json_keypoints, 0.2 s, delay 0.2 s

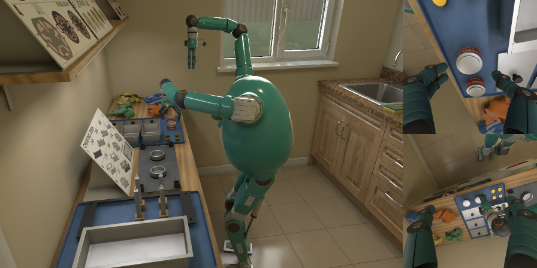R 326 -295 410, 0 0 -100, 0 100 0, 126, tips 0 -75 146, 12 74 147, -12 74 147. L 468 -233 84, -1 -22 -98, 100 0 -1, 82, tips 0 50 145, 12 -49 147, -12 -49 146. Base. Camera 94 1416 775, 10 -90 -43, -99 -10 -1
{"right": {"points": [325.7, -295.1, 530.5, 326.0, -368.4, 410.6, 326.1, -222.3, 410.3], "thumb": [0.0, -74.9, 145.6], "index": [11.5, 73.6, 146.7], "middle": [-11.5, 73.6, 146.7]}, "left": {"points": [469.1, -206.6, 200.9, 518.5, -233.1, 83.2, 417.0, -232.8, 84.4], "thumb": [0.0, 50.0, 145.4], "index": [11.5, -48.6, 146.6], "middle": [-11.5, -48.7, 146.5]}, "base": [0.0, 0.0, 0.000]}

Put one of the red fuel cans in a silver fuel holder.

{"right": {"points": [325.7, -295.0, 530.5, 326.1, -368.2, 410.6, 326.2, -222.1, 410.4]}, "left": {"points": [468.4, -207.4, 175.0, 518.0, -233.9, 57.4, 416.2, -233.7, 58.5], "thumb": [0.0, 50.9, 145.4], "index": [11.5, -48.9, 146.5], "middle": [-11.5, -49.0, 146.4]}}
